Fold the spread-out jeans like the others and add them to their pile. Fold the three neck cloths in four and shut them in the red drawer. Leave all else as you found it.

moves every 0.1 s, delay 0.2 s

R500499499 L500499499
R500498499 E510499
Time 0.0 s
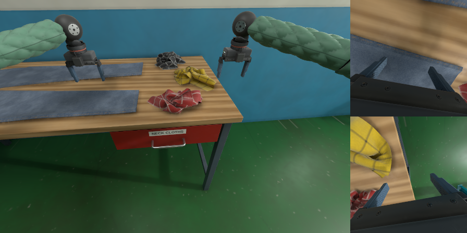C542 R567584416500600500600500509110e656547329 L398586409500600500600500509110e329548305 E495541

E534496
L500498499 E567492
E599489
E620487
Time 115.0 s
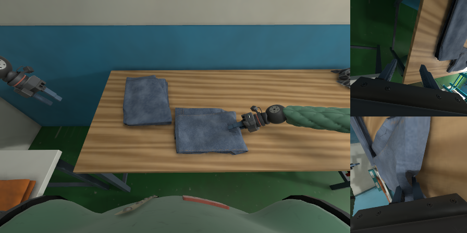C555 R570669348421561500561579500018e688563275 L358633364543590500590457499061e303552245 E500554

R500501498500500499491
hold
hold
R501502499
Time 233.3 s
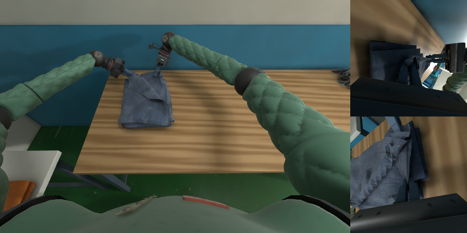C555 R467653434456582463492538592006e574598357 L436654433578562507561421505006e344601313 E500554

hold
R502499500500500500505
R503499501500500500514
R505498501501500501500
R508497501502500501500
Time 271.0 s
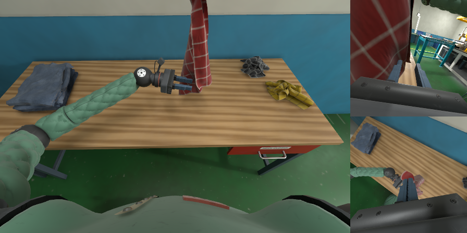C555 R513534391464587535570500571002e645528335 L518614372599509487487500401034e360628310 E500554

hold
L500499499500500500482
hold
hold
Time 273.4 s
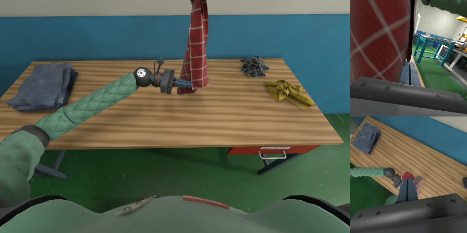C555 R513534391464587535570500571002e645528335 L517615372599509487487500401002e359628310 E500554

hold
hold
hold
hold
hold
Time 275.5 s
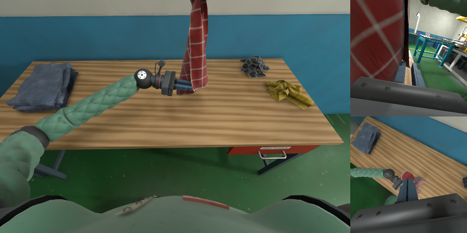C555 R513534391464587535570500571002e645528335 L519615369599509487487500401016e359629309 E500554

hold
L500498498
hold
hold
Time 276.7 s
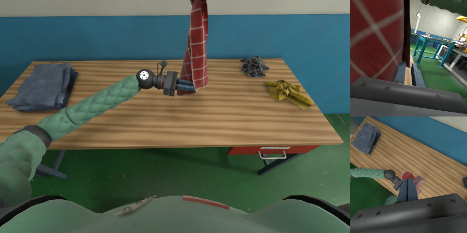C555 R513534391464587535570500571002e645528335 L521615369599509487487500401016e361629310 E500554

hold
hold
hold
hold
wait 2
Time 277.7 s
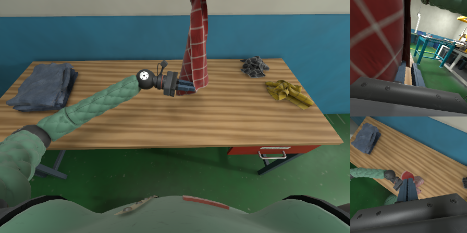C555 R513534391464587535570500571002e645528335 L521615369599509488488500401025e360629310 E500554

L501499496500485500500
L501499498500486500500
L501499499500487501500
L502498498500489500500e491470516
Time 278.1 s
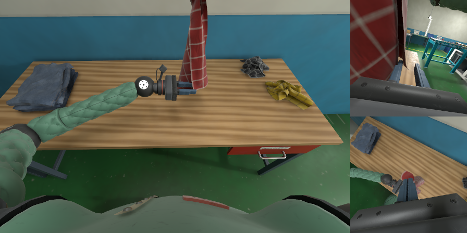C555 R513534391464587535570500571002e645528335 L521615367599509507507500400031e355624309 E500554

L503498497501492500500e499492506
L502499497500493500500e505512495
L502498498500493500500e508522490
L503497497500493500500e511527488
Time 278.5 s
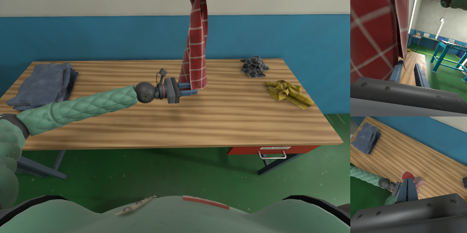C555 R513534391464587535570500571002e645528335 L522615367597509521521500402031e350614313 E500554

L502498498500493500500
L502499500500491500500
L502499500500488500500e528552469
L502499500501486500500
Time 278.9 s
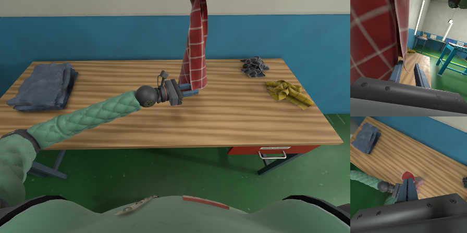C555 R513534391464587535570500571002e645528335 L522615367594509532532500405031e354628305 E500554

L502498500501484500500e542555463
L503499501500484500494
L504499503500490500500
L505499504500496500483
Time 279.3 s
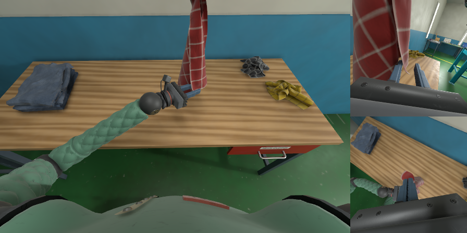C555 R513534391464587535570500571002e645528335 L523615368585509551551500414031e369651289 E500554

L502499505
L498499505500500499487
L497498503
L497498501
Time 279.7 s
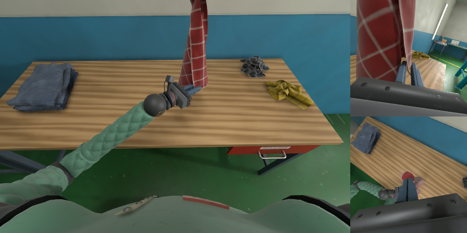C555 R513534392464587535570500571002e644528335 L524615370582509556556500417003e378659284 E500554

hold
hold
L499499499
hold
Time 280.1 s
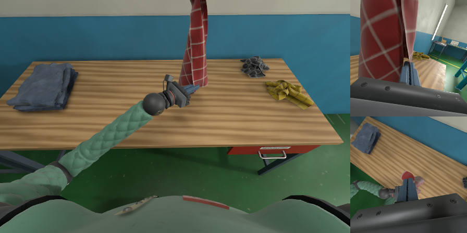C555 R513534391464587535570500571002e645528335 L524615371582509556556500417002e377659285 E500554

hold
hold
hold
hold
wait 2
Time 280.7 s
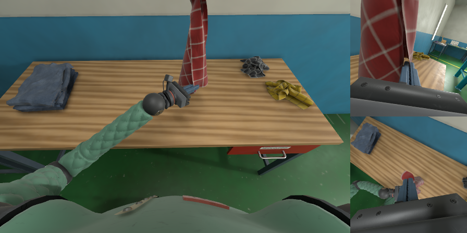C555 R513534392464587535570500571002e645528335 L524615371582509556556500417002e377659285 E500554

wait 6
R501499499500502501500 L495497501499502502500
R503500500499505501500 L489496504498505505500
R505501502499507501500 L483494507498509507500e461454534
R507502503499509501500 L479493509497511508500
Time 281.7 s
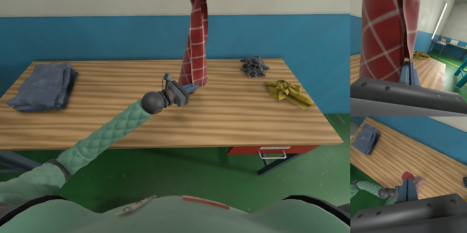C555 R514534392464586536572501570002e645529335 L522614372583511554555500416002e375657287 E500554

R508502503499510501500 L478491509496512508500
R508502503499510502500 L478490509496512508500
R509503503499510502500 L476490509496512508500
R510505503498510502500 L475488510496512509500
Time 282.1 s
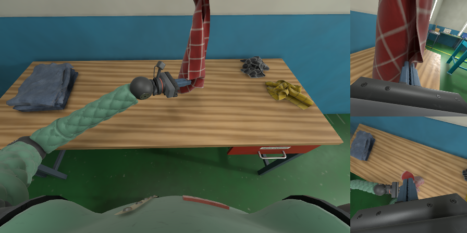C555 R517535393468586539580503559002e647529333 L514612376589523540541501409002e357634301 E500554

R510506504498512502500e502503499 L473486511496511511500
R511507505499514502500e503502498 L471485513496509514500
R511507505499516503500e502504499 L470484513497507515500
R511509506498516504500e501506500 L470482514498506516500
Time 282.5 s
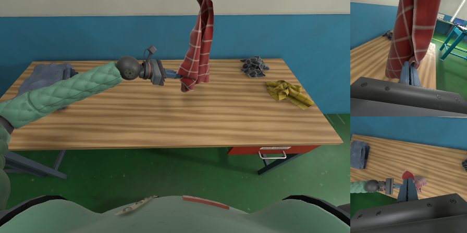C555 R522538396472586542589507545002e649530332 L503607381589538524526501403002e343605311 E500554

R511511507498516504500 L469481514498506515500
R512512507499516503500 L469480514497507515500
R511513507499516503500 L469479514497507516500
R510513507498516504500 L471479514498506516500
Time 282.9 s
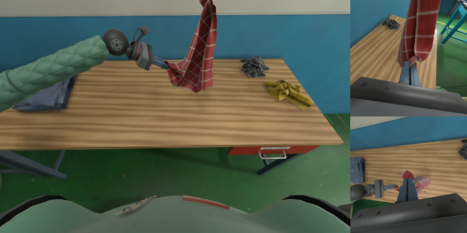C555 R526543399478586546597513522002e651530330 L489600388580558514516502401002e339589315 E500554

R511514507498517504500 L472478514498505516500
R510514506499516503500 L475479513498505516500
R510515505499516503500 L477478513498504516500
R509517505499516504500e499507502 L477477514499502516500
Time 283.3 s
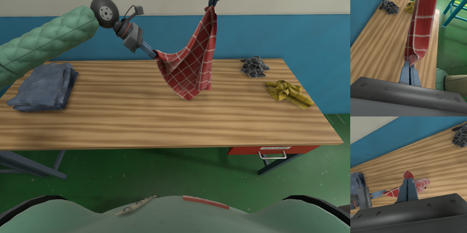C555 R531550403485586548598519497002e652533329 L476591394565576505507501400002e339577320 E500554

R509518505500516504500 L478478514500501517500
R509519505500516504500 L479477514500501517500
R509520505499516505500 L481476513500501517500
R508522505499516504500 L481477513499501517500
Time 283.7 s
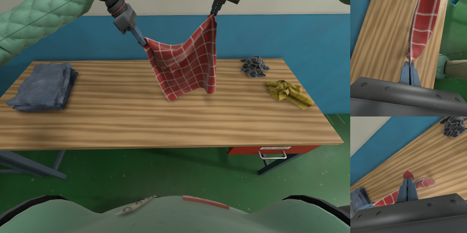C555 R534557405491586550594523476002e653535329 L467583400547588502503500400002e342565326 E500554

R508522504500515504500 L483477512499501516500e519473519
R506517503500512503500 L488481509500501513500e516478515
R504509501500508502500 L492487505501501508500
R501503499 L496493501
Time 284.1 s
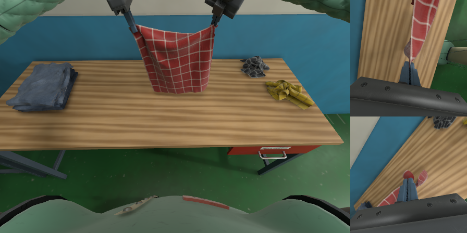C555 R538567408497586550584529455002e653541329 L459573406525597500502500400002e348553333 E500554

L498497499500500501500
hold
hold
hold
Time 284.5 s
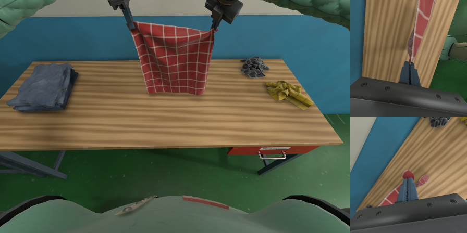C555 R539571408499586550580530449002e653543330 L456571408517598500501500400002e349550334 E500554

L501499498
R499498499
hold
hold
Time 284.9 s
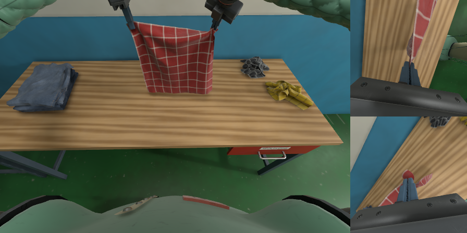C555 R539571408499586550580530449002e653543330 L456571408517599500501500400002e349550334 E500554

R500499499
hold
hold
hold
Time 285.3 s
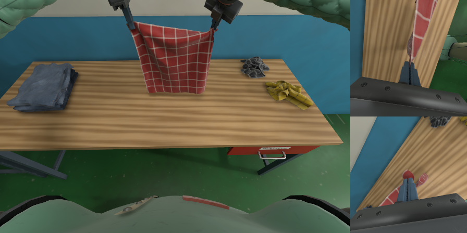C555 R539571409499586550580530449002e653543330 L456571408517599500501500400002e349550334 E500554

hold
hold
hold
hold
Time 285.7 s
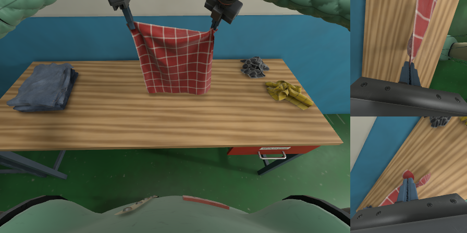C555 R539571409499586550580530449002e652543330 L456571408517599500501500400002e349550334 E500554

hold
hold
hold
hold
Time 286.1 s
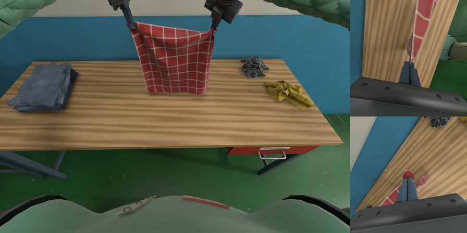C555 R539571409499586550580530449002e653543330 L456571408517599500501500400002e349550334 E500554

hold
hold
hold
hold
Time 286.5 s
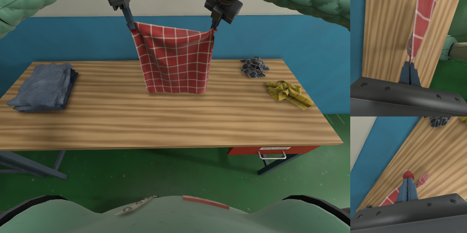C555 R539571409499586550580530449002e652543330 L456571408517599500501500400002e349550334 E500554

hold
hold
hold
hold
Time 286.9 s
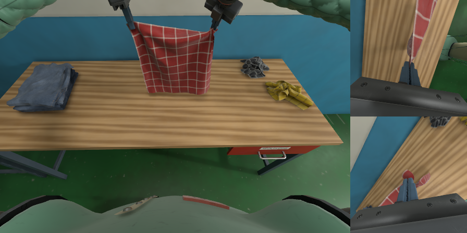C555 R539571409499586550580530449002e652543330 L456571408517599500501500400002e349550334 E500554

hold
hold
hold
hold
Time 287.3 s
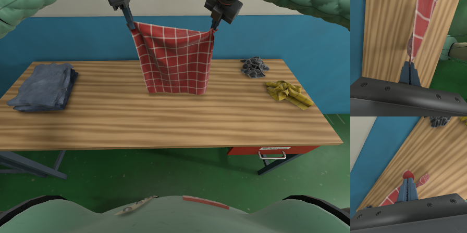C555 R539571409499586550580530449002e652543330 L456571408517599500501500400002e349550334 E500554

hold
hold
hold
hold
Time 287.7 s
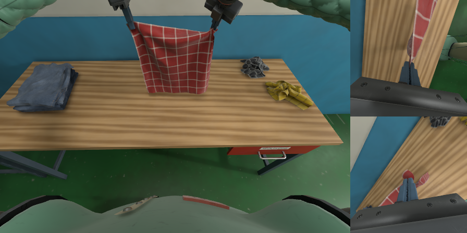C555 R539571409499586550580530449002e652543330 L456571408517599500501500400002e349550334 E500554

hold
hold
hold
R500499499500501500500 L500499499
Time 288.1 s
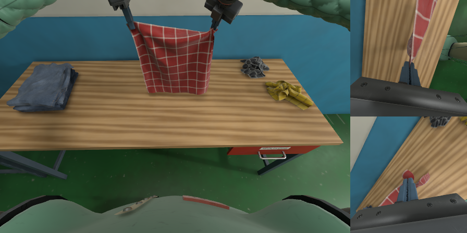C555 R539571409499586550580530449002e652543330 L456571408517599500501500400002e349550334 E500554

R500502499500503500500 L500501499
R500505499500506500500 L499505499
R501510499500511500500 L499509499
R501514499500514500500 L498512499
R501517499500515500500 L498514498
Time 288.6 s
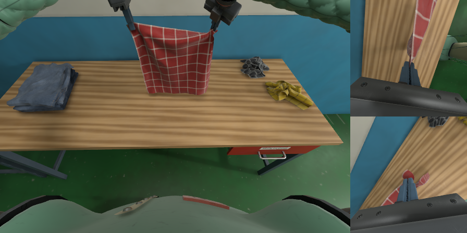C555 R539572409502586550578530445002e652543331 L456572408517599500501500400002e349551334 E500554

R502518498500514500500 L499515498
R502518496500512500500e491509508 L500515496
R501518493500509500500e493507506 L501515494
R500519487500507500500 L501517488e497509497
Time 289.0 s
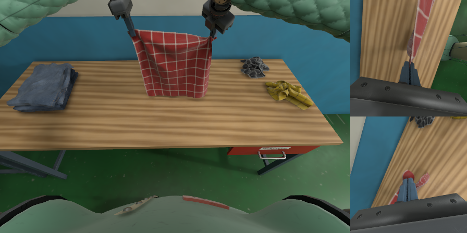C555 R539580409512587548564530430002e648546334 L456579408517599500501500400002e348554333 E500554

R500519483500505500500 L500518483
R500520478500505500500 L500518479
R501522476500505500500 L501520476
R501520477499504500500 L501519477
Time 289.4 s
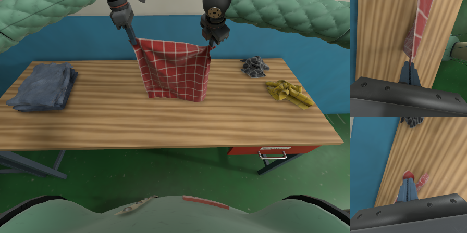C555 R539588404518587547556531423002e648548334 L456587403517599501501500400002e346557330 E500554

R501521478 L500520477
R500521477499501500500 L501519477
R500520477498501501500 L501519477
R501520476 L501519477
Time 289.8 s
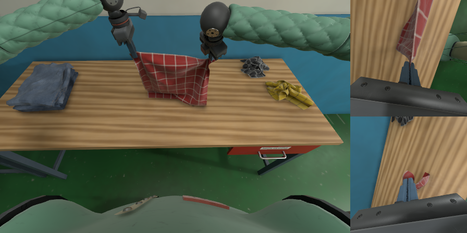C555 R540598395520587545551530420002e649554333 L456596394517599501501500400002e341562326 E500554

R501520476498500501500e503510496 L501519476e494507493
R501520476 L501518475
R500519475498500501500 L500518475
R500520473 L500519474
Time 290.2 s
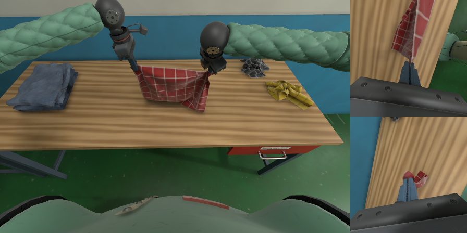C555 R540607385519588543551529419002e651559331 L456605384517599500501500400002e338565322 E500554

R501519473498500500500 L501519473
R501520472e503513496 L501520472
R501520472498500501500e503511495 L501519472
R501520470e502512495 L501519471
